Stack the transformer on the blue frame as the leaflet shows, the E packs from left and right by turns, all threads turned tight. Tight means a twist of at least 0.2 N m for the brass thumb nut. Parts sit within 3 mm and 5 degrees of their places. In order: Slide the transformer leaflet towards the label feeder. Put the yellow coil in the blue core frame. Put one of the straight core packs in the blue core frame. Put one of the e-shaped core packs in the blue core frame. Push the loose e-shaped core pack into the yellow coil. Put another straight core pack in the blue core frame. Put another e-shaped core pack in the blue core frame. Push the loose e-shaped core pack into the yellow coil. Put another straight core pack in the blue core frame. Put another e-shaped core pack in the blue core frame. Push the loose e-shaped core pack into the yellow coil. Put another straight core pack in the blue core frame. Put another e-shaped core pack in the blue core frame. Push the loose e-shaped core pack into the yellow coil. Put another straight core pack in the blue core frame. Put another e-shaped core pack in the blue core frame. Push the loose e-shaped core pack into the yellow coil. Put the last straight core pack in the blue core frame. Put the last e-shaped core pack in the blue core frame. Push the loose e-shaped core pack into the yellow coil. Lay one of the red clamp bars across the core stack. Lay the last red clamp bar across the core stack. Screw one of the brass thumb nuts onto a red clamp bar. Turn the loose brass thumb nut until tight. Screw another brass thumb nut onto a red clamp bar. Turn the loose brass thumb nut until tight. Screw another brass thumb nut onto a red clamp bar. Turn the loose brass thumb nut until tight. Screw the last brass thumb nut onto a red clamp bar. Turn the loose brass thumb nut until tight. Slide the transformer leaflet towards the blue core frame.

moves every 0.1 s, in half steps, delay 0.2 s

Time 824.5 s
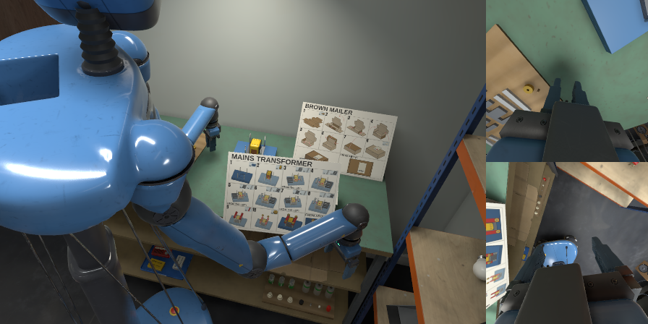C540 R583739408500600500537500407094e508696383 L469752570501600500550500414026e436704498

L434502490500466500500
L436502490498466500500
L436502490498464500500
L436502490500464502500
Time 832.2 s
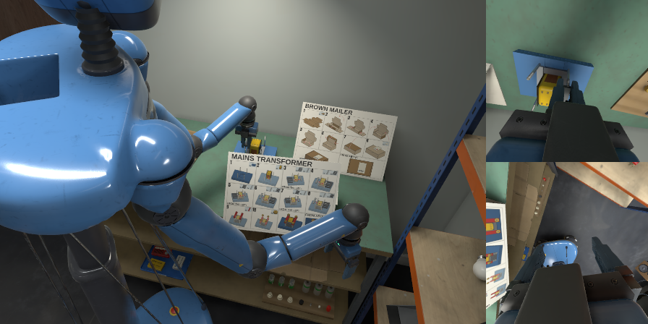C540 R583739408500600500537500407094e508696383 L512743564502600508403500524015e456697502

L498522498492500501500
L500518498490500503500
L500520498492500503500
L500526500
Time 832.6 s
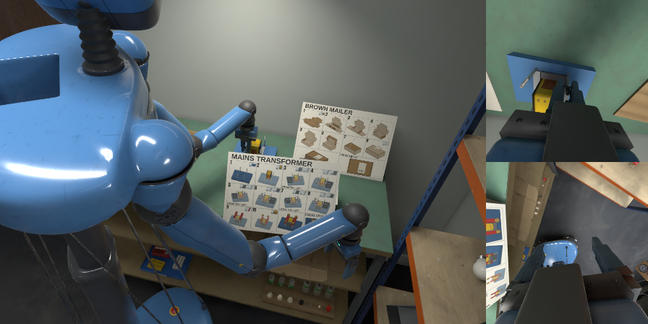C540 R583739408500600500537500407094e508696383 L512749564502600505403501524015e456696503

L500526500498500500500
L500522500
L500514500
L502508500
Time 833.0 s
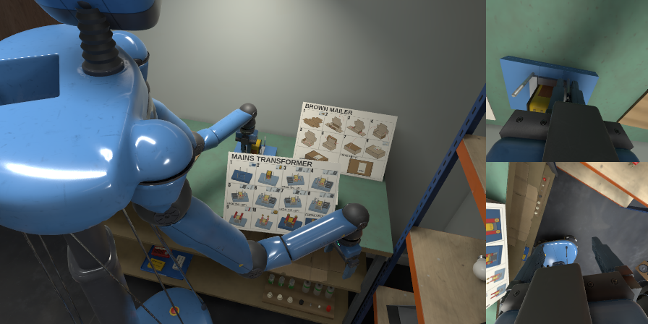C540 R583739408500600500537500407094e508696383 L512754564500600500403500524015e457695505

hold
L500500498
hold
hold
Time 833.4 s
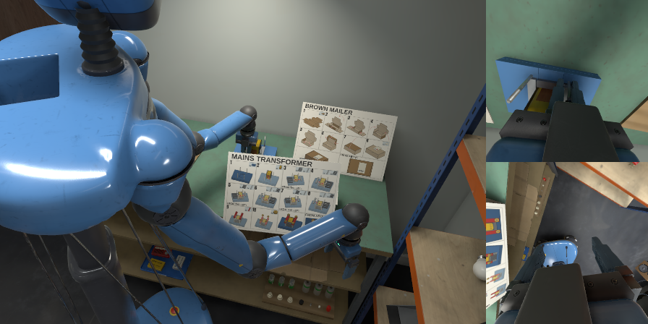C540 R583739408500600500537500407094e508696383 L513756564500600501403500524015e458694505

L500500500500500500510
L500500500500500500508
hold
hold
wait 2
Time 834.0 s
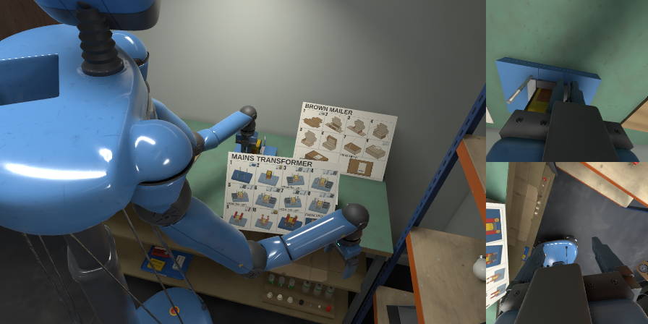C540 R583739408500600500537500407094e508696383 L513757564500600501403500524022e457695505

L498496500
L498474500
L500448500
L500432500
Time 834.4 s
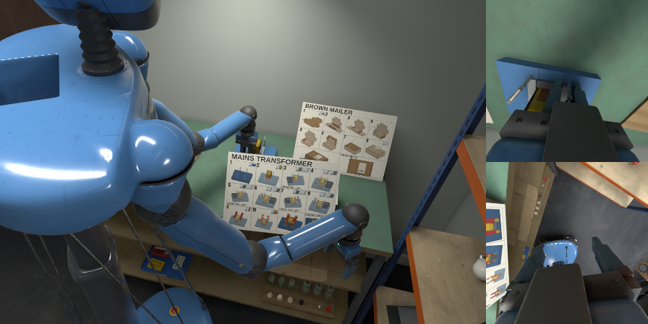C540 R583739408500600500537500407094e508696383 L513756564500600501403500524023e457695505

L498428498
L486432500498494500500
L472442501498488500515
L448470502500478500500
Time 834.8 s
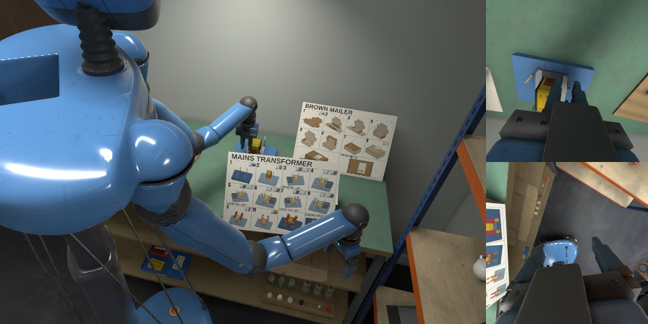C540 R583739408500600500537500407094e508696383 L512743564501600501403500524023e457694505

L428498503502468500500
L418512502502464498500
L416514504503464496500
L418514504502464498500
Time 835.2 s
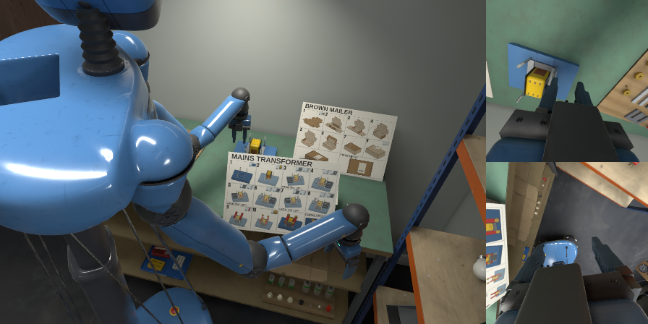C540 R583739408500600500537500407094e508696383 L502736564501600501400501508038e452698504

L418514502500464500500
L418514502500464500500
L418516502500464500500
L418514502500466500500
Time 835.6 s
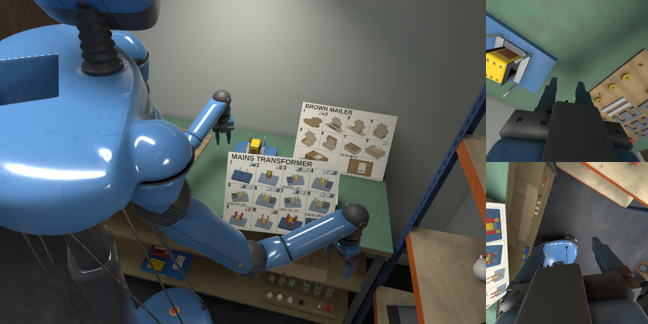C540 R583739408500600500537500407094e508696383 L483739565503600503402503480038e441703498

L418514502500466500500
L418514504498464502500
L418514504498464502500
L418514502496464500500
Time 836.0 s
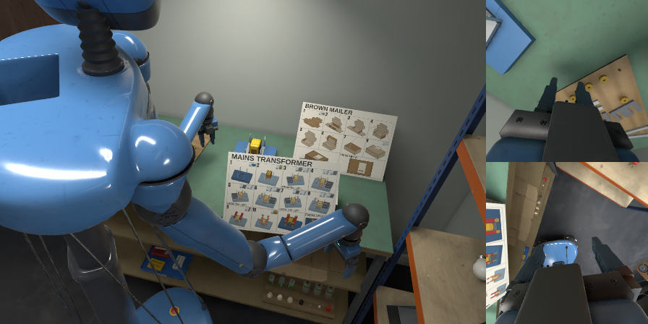C540 R583739408500600500537500407094e508696383 L465742565503600504411504455038e433706493

L417514500496464500500
L417514500496464502500
L418514502496466502500
L418512502498466502500
